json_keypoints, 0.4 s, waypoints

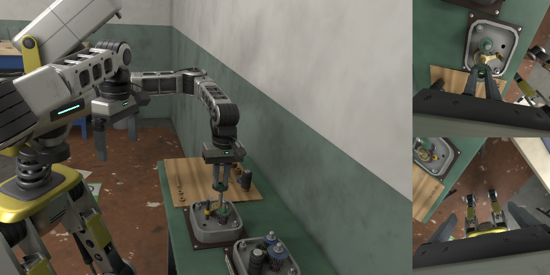R 289 -38 288, 0 0 -100, 0 -100 0, 110. L 482 177 124, 0 0 -100, -82 -57 0, 18. Base. Camera 719 -609 621, -32 86 -40, 93 37 5
{"right": {"points": [289.2, -37.6, 408.2, 289.2, 27.5, 288.2, 289.2, -102.5, 288.1]}, "left": {"points": [481.8, 176.8, 244.2, 466.4, 166.0, 124.2, 497.3, 187.4, 124.2]}, "base": [0.0, 0.0, 0.000]}

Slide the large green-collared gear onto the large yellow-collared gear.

{"right": {"points": [289.1, -37.7, 408.2, 289.1, 27.5, 288.3, 289.1, -102.5, 288.1]}, "left": {"points": [488.7, 166.2, 237.2, 480.5, 160.3, 117.2, 497.3, 171.9, 117.2]}, "base": [-0.5, -0.1, 0.000]}
